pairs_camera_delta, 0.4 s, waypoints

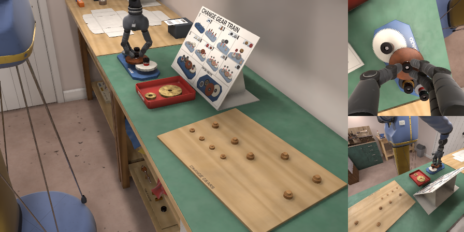R -165 -283 1609, -2 84 55, -100 -5 5, 17, tips 0 -20 176, 15 19 178, -15 18 178. Base. Camera 1571, 1 -84 -54

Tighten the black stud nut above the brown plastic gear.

position x=-1 y=+0 z=-2 rotation rx=-0.9 ry=+36.1 rz=+23.4 grip=-15 thumb thumb_x=+0 thumb_y=+11 thumb_z=-4 index index_x=+0 index_y=-8 index_z=-3 middle middle_x=+0 middle_y=-6 middle_z=-2 | base forward=+0 left=+0 turn_left=+0.0
